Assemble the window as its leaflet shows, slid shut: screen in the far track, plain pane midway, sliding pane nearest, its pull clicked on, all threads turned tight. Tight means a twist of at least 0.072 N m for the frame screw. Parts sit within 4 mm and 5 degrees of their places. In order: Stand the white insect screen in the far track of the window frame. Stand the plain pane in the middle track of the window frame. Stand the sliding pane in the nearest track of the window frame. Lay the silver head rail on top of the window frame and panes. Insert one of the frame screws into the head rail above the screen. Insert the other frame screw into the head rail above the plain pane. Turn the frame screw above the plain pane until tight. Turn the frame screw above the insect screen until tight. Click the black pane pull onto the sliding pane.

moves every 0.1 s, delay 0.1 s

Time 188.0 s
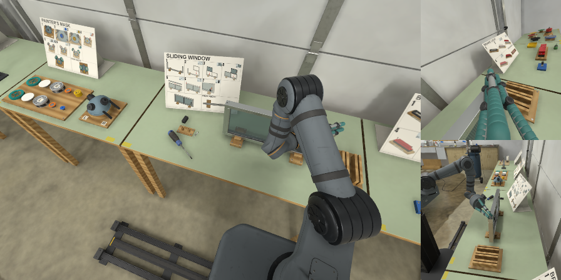C555 R627655373593508536535453419011e558590347

R500502500
R500502500
hold
R500502500
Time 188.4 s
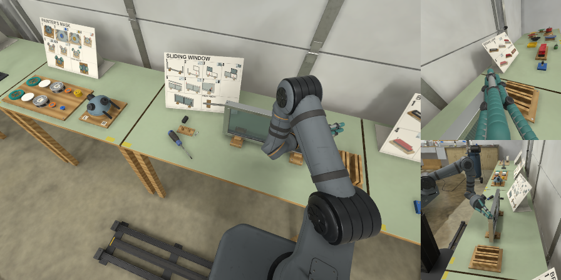C555 R627656373593508536535453419011e558591347

hold
R500502500
hold
R500502500
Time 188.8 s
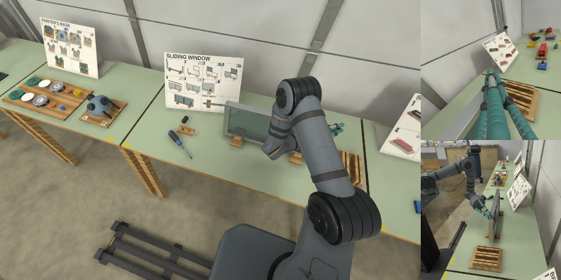C555 R627657373593508536535453419011e558592347

hold
R500502500500500499500
R500502500
R500502500
